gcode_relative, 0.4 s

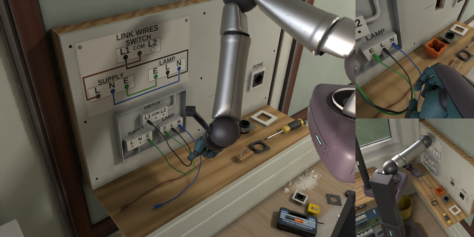R 441 -104 119, 52 0 -85, -30 -94 -18, 8, tips 18 31 106, 18 63 108, 6 44 74, -10 40 66, -22 39 60. Base. Camera 381 666 802, 11 -81 -57, -99 -14 0

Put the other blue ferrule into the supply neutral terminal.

G91 G1 X14.2 Y40.8 Z-18.6 A-3.8 B0.0 C16.2 S7.8
